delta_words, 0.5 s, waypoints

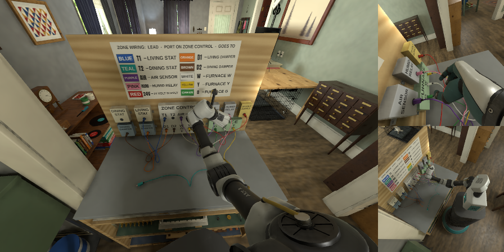R 194 457 631, 12 68 73, 93 19 -33, 17, tips 14 24 124, 15 70 126, 7 43 74, -10 40 66, -21 39 60. Base. Head -25 39. Camera 1557, 0 63 78, 100 0 0

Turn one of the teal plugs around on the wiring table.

R right 2 down 58 near 57 tipnear 25 ccw 16 tipright 12 open 1t500500500i500500500m500500500r500500500l500500500 B500500500
